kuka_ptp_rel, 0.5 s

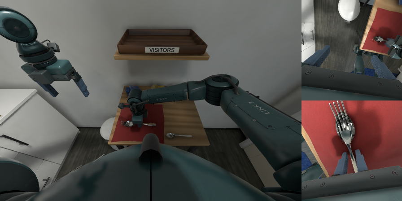R joints 78 2 -104 85 -101 74 -4, 396 62 23, 0 0 -100, 100 0 0, 21. L joints -29 121 35 117 115 -80 41, 383 305 273, 0 0 -100, 0 -100 0, 110. Torso joints 370. Base. Head 0 48. Camera 108 0 536, 67 0 -74, 0 -100 0

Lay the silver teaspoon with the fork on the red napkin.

R: PTP_REL {A1 1.79, A2 1.60, A3 1.03, A4 2.87, A5 1.11, A6 1.36, A7 0.68}
R: GRIP(30.1)
